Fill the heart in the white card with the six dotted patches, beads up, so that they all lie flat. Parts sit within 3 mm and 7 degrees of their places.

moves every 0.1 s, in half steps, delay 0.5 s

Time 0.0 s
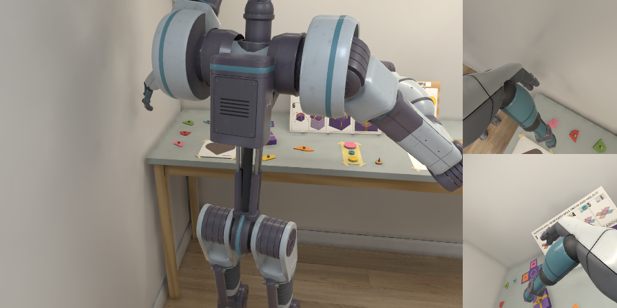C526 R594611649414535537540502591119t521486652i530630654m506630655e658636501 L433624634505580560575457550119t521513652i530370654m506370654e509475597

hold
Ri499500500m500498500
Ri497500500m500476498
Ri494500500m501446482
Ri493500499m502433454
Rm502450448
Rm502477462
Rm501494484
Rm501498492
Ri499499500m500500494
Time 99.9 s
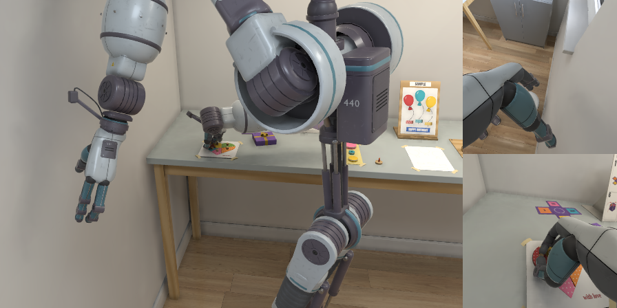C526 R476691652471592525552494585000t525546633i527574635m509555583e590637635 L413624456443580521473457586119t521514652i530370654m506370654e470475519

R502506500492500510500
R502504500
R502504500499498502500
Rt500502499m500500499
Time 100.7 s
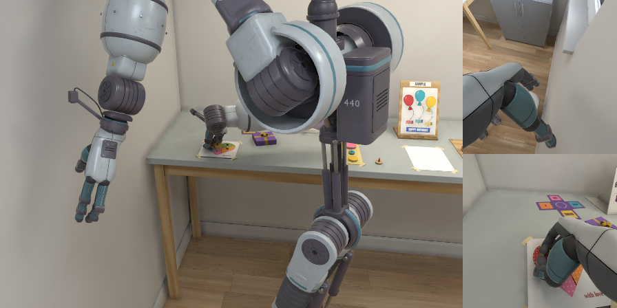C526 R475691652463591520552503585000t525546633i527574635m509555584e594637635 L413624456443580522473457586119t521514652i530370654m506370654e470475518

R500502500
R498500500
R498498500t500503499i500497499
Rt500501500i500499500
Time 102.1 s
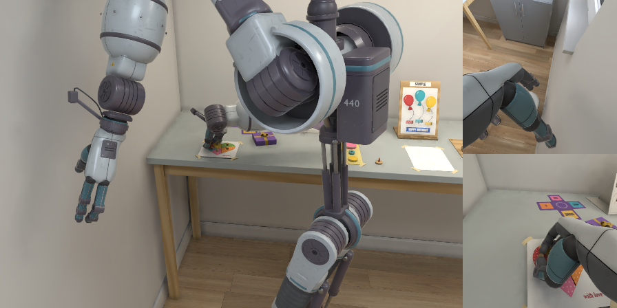C526 R475691652463591519552503586001t525544633i527575635m509556580e594636635 L413624456443580522473457586119t521514652i530370654m506370654e470475519

R500498500m500500506
R500494500
R500490500
R500484500
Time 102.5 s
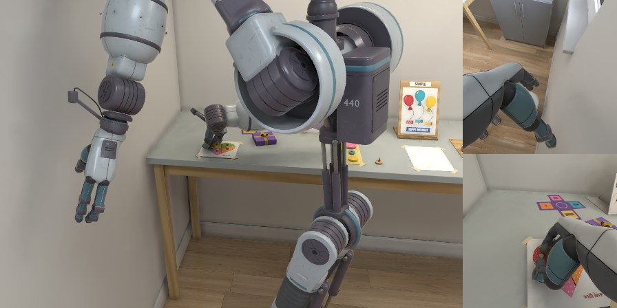C526 R475691652463591519552503586006t525540633i527578635m509555585e594636635 L413624456443580522473457586119t521514652i530370654m506370654e470475519

R500478500m500500501
R502472500
R509466494
R525460484e517486512
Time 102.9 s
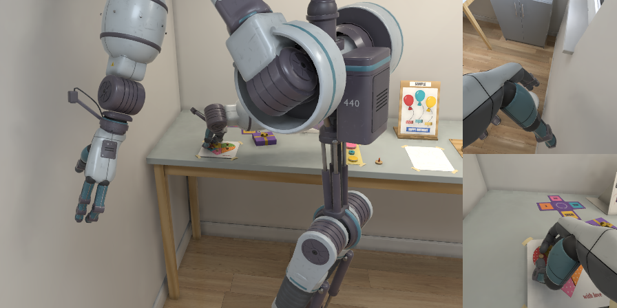C526 R475690652463591519552503586006t525540633i527578635m509554592e594636635 L413624456443580521473457586119t521514652i530370654m506370654e470475519

R543458473e532484513
R562466465e547486509
R574474458e558488503
R580482454e562488502
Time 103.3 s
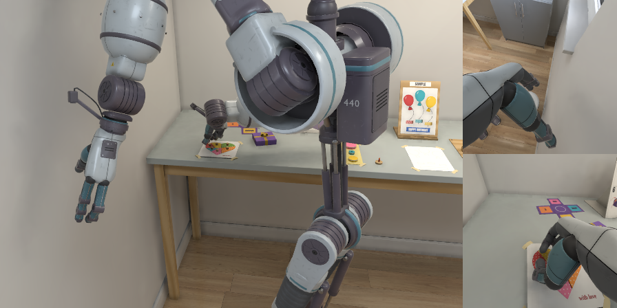C526 R476685652463591519552503586006t525540633i527578635m509554593e595635636 L413624456443580522473457586119t521514652i530370654m506370654e470475519

R577486453e560486500
R572490456e553488500
R561490463e547488499
R552494469e538490497
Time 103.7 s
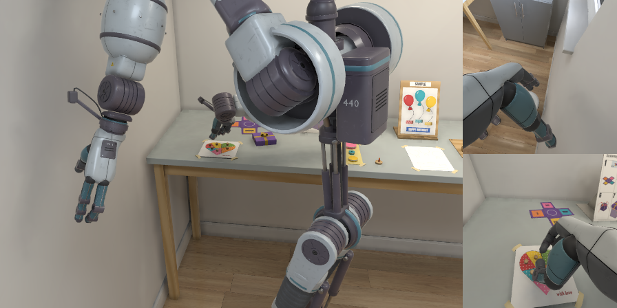C526 R486677646462591520552503586006t525540633i527578635m509554593e601632638 L413624456443580522473457586119t521514652i530370654m506370654e470475518

R540494478e529490499
R529496483
R518500490
R507498496
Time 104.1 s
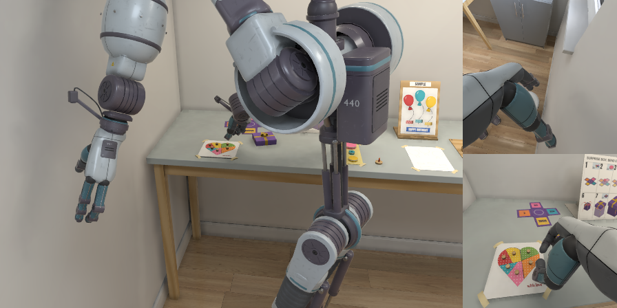C526 R502673637462590520552503586006t525540633i527578635m509554593e614629639 L413624456443580522473457586119t521514652i530370654m506370654e470474518

hold
hold
hold
hold
